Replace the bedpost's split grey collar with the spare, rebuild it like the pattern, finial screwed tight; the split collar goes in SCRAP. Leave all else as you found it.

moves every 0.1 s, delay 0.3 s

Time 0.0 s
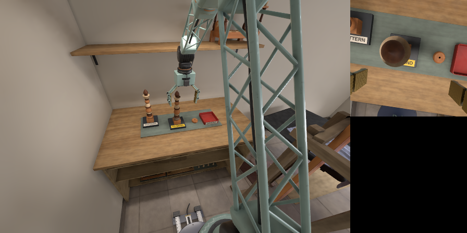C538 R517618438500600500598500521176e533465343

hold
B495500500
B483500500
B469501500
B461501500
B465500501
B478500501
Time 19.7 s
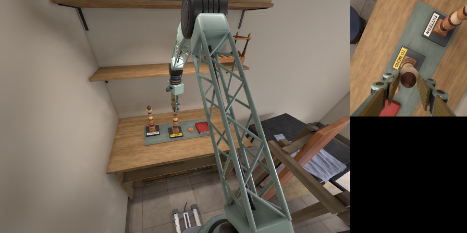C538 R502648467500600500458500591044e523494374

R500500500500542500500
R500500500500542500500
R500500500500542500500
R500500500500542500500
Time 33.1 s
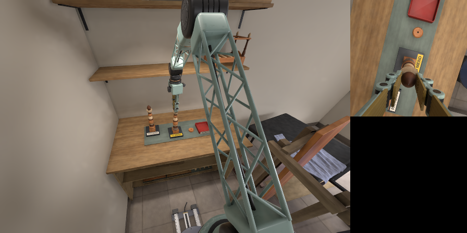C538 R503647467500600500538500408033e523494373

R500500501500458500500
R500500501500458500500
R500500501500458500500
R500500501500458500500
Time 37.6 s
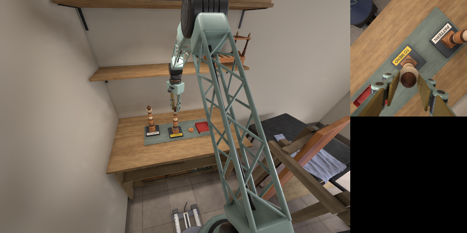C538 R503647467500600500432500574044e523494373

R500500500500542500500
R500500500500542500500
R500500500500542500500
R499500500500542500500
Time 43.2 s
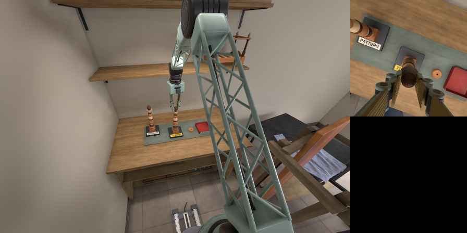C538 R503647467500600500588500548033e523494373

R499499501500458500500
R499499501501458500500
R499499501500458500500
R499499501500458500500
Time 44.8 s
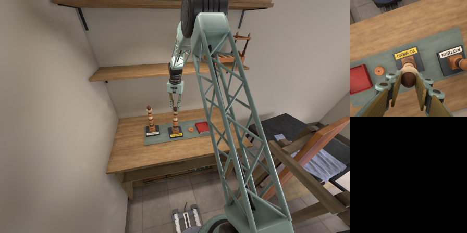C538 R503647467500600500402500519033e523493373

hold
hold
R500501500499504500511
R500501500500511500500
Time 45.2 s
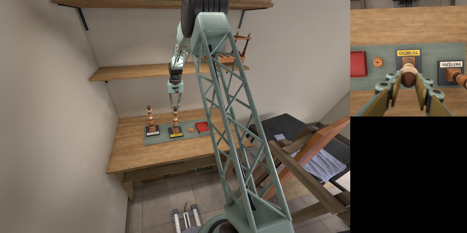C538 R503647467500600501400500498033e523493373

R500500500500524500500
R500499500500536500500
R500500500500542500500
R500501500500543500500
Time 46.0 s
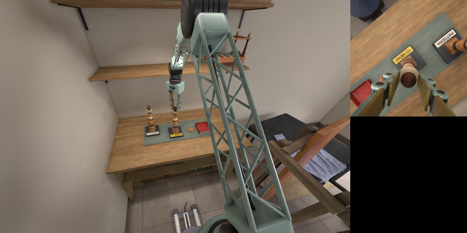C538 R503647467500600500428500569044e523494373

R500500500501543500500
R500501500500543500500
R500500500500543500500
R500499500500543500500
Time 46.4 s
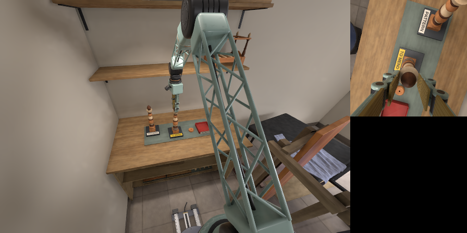C538 R503647467500600500474500597044e523494373

R500500500500540500500
R500500500500536500500
R500501500500524500485
R500500500500506500500
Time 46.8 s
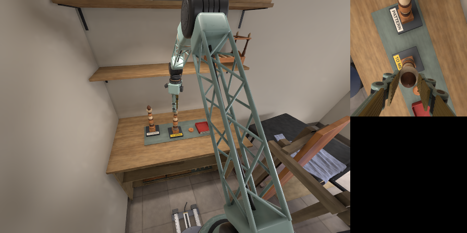C538 R503647467500600500542500591044e523494373

R500499500500486500500
R500500500500470500500
R500500500500460500500
R500500500500457500500
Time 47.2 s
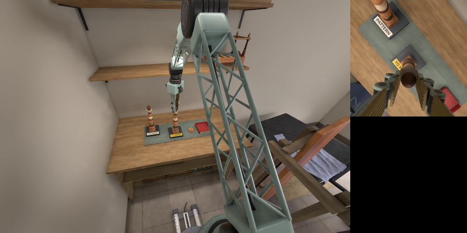C538 R503647467500600500557500582033e523494373

R500500500500457500495
R500500500500457500500
R500500500500457500500
R500500500500457500500
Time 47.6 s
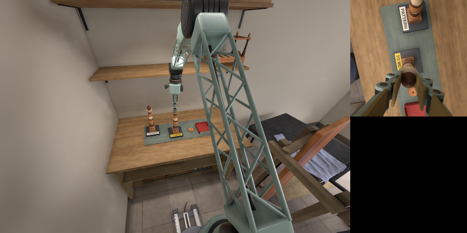C538 R503647467500600500505500600033e523494373

R500500500500457500500
R500500500500457500500
R500499500500457500500
R500499500500457500500
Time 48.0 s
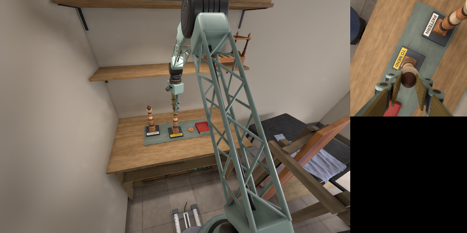C538 R503647467500600500445500583033e523494373

R500500500500458500500
R500500500500462500500
R500500500500468500500
R500498500500481500500
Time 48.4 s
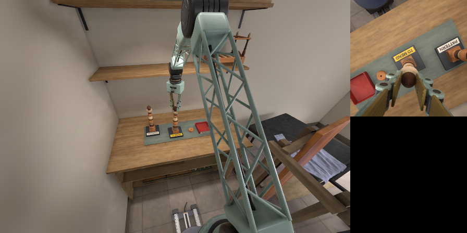C538 R503647467500600500406500535033e523493373

R500497500500493500500
hold
hold
hold
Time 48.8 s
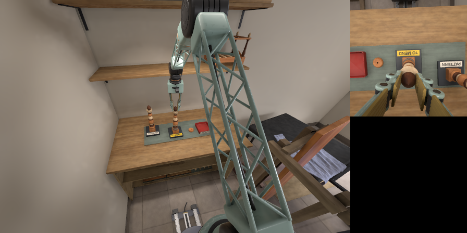C538 R503646467500600500400500498033e523493373

R499493500
R499487500500501500500
R500485496500506500500
R501489490500513500500
R501493481500522500500
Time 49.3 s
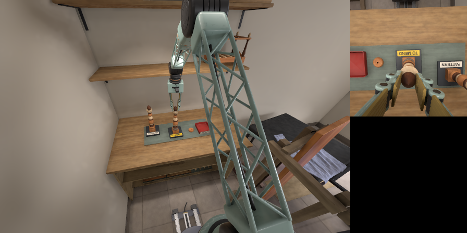C539 R503645467500600500400500498033e523493372

R501496475499530500500
R501501471499535500500
R502507470499538500500
R501515472499539500500
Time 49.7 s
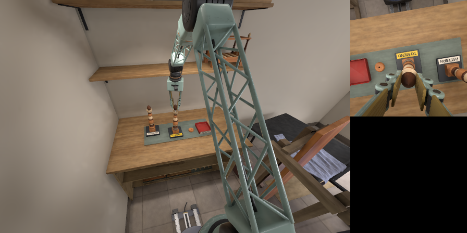C538 R503641463500600501401500516033e524488368

R501522474499540500500
R500530477498540500500
R499534479499541500500
R498538482500541500500
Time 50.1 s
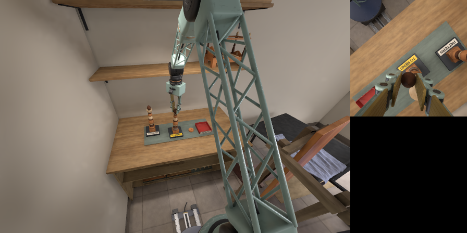C538 R503643451500600501423499564033e524482363

R498540485500541500500
R498540486500541500500
R498541487500541500500
R498541487500541500500
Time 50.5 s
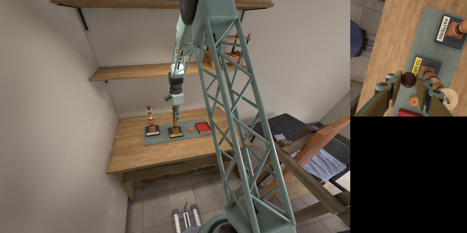C538 R503657442500600500473500596033e522485365

R498542487500541500500
R499543487501540501500
R499544487501540500500
R499545488501539500500
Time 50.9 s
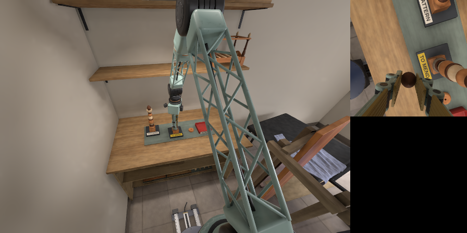C538 R502674436501600500532500595033e518493372

R498546490500537500500
R499546491500532501500
R499543494501525501500
R499539496501516500500
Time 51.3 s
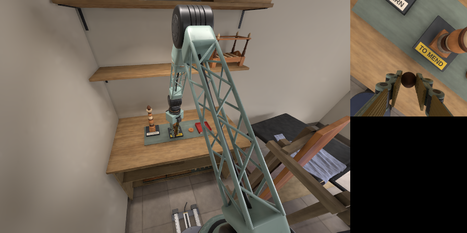C538 R501693431501600500579500561033e515503379

R499533498501508500500
R500527499
R501519499
R500512500500500500521
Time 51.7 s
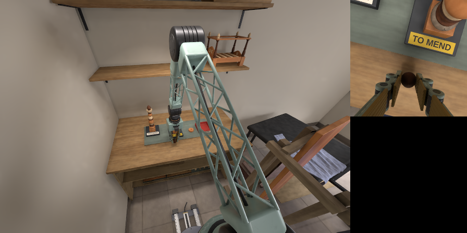C538 R501713428500600500596500527033e511520389

R500505500500500500500
R500502500
hold
hold
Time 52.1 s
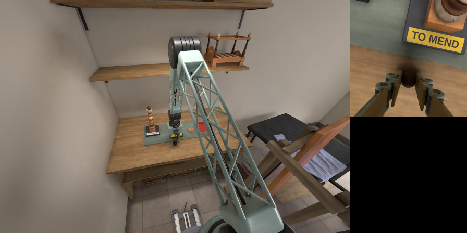C538 R501720428500600500597500526033e511524391

hold
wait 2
R500492500
R500484500
R500472500
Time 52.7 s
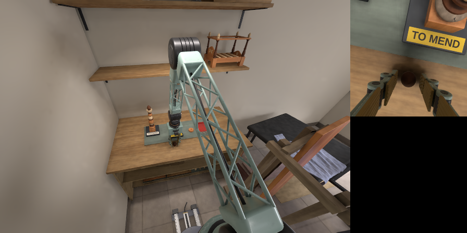C538 R501721428500600500596500526054e511524392

R500464500
R501458503502500501500
R501456506505500502516
R503456509509501502500
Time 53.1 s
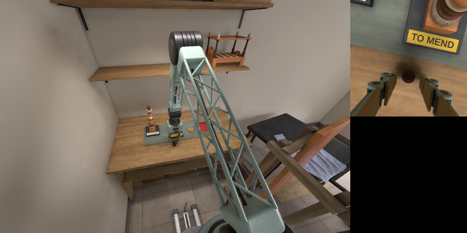C539 R501713428500600501596500526054e512519389

R504455512512501503500
R504456514514501504500
R505458516515501504500
R504460515515501504500
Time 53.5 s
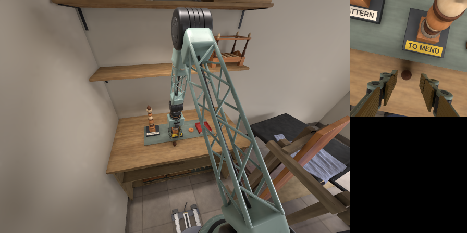C538 R502694431498599511597500526061e515503379

R505460515515501504500
R506459515516501504500
R506459516516502504500
R505460516516502504500
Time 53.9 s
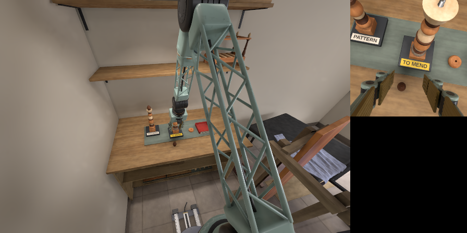C538 R503677437492595532597500524070e520489368

R504463517515501503500
R503469516513501503500
R501476515511501502500
R500487514
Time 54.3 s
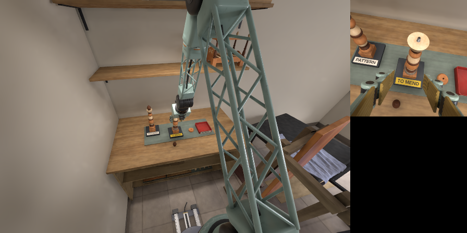C538 R506659444488584552598500522070e525479359

R499496512503500500500
hold
R499501502
hold
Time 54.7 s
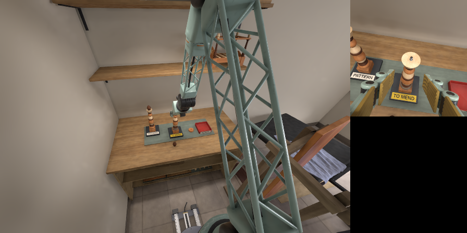C538 R506651450487577562598500521070e527475356

hold
R499501505
R498501511
R496503519
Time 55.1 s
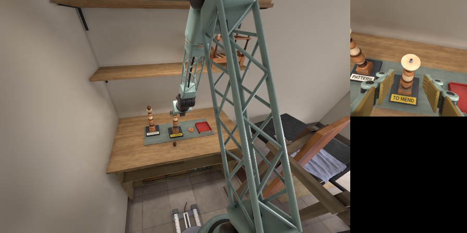C538 R506651451487577563598500521070e527476356

R495504523
R495503524
R496502521
R497501516
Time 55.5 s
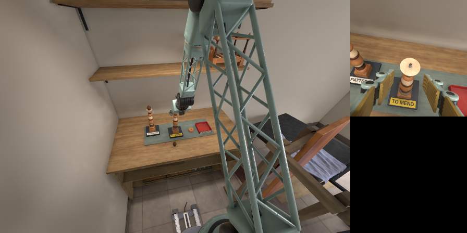C538 R505652456487577562598500521070e526478358

R497501512501500501500
R498501506
hold
hold
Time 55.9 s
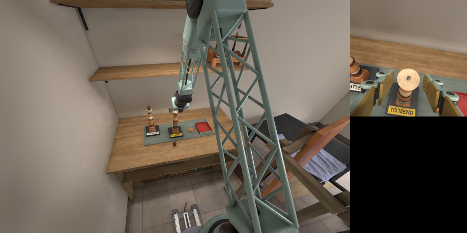C539 R503653464487577562598500521070e526481361

R500499500500500500475
hold
hold
hold
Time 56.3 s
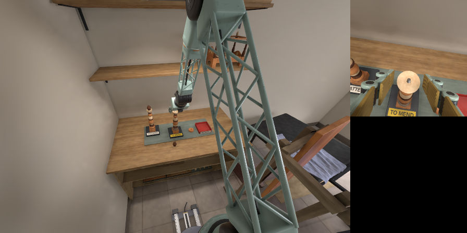C538 R503653465486577563598500521070e525482362

hold
hold
hold
hold
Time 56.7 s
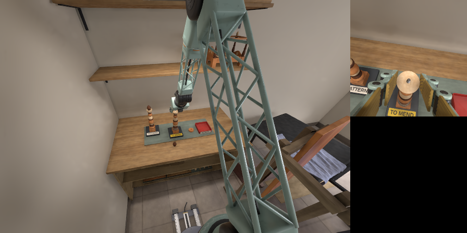C538 R503653465486577563598500521053e526482362

R500493500500500500490
R500484500
R500471500
R499464499
R496466497
R492473492500499500500
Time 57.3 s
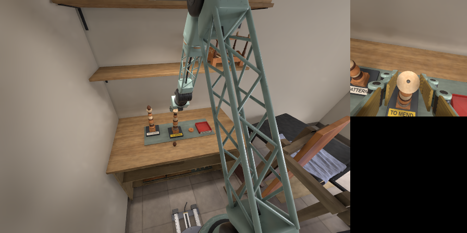C538 R503648465486577563598500521052e526480360

R484483487501497500500
R479493481501496500500
R475506479500496500500
R474519480499496500500
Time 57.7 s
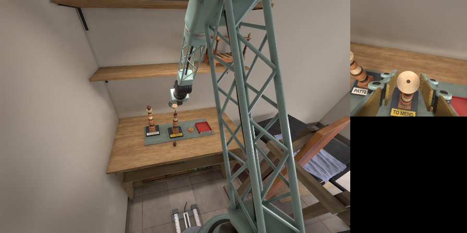C538 R501635463485577562597500522052e527471350

R475534483499496500500
R477544486500496501500
R481551489500497501500
R483553492500497501500
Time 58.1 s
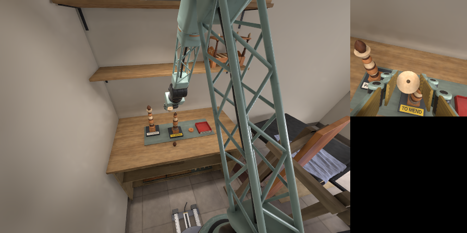C538 R490639455483577562596499527052e522470348

R485553493500497500500
R486553493500497500500
R486553493
R485554493500498501500
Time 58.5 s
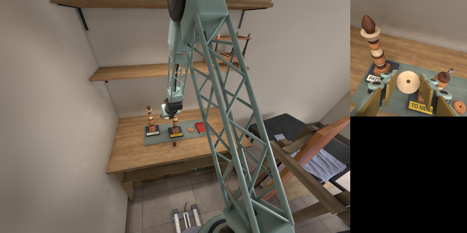C538 R482660451480576561595500531052e513483360

R486554493500497500500
R487554494500497500500
R489554495
R490553496500499501500
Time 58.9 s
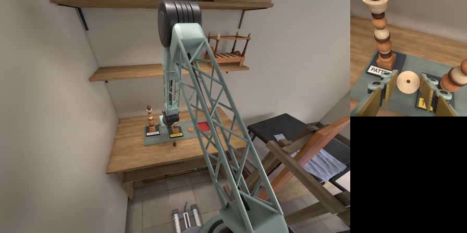C538 R476683448478577560594500534052e504500373

R494547497500499500500
R498538497
R500526499
R500517500499500500518
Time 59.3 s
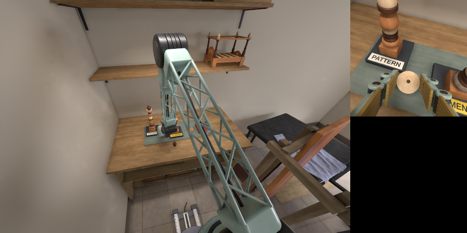C539 R472705446476576560593500537052e496521385

R500508500
hold
hold
hold
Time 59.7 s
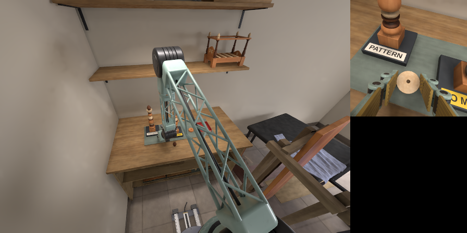C538 R471715446476577560593500537052e494533390

hold
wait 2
R500493500
R501485500
R502474500
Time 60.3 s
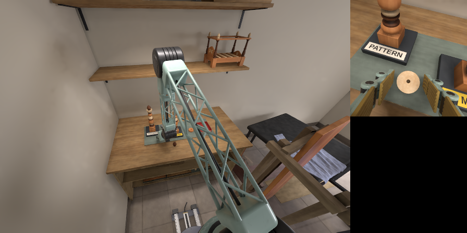C538 R471716446476577560593500537071e494533390

R505465500500500500478
R512458501500501500500
R520454501500503500500
R526456501500504500500
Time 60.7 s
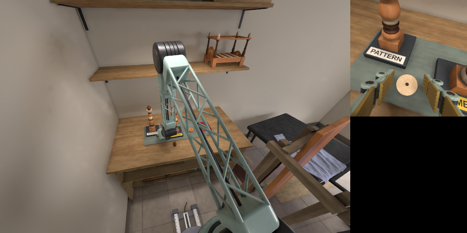C539 R472708446476577560593500537071e495527388

R529457502500504500500
R532459503500504500500
R533459503500504500500
R533459502500505500500
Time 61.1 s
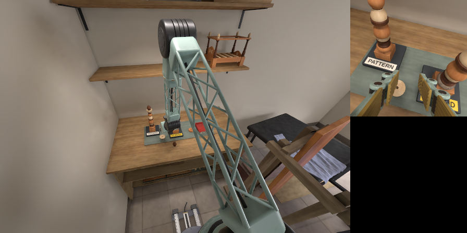C538 R481690446479576561594500533049e503510381

R532459502500505500500
R531461503499505499500
R528464504500504499500
R522471506500504499500
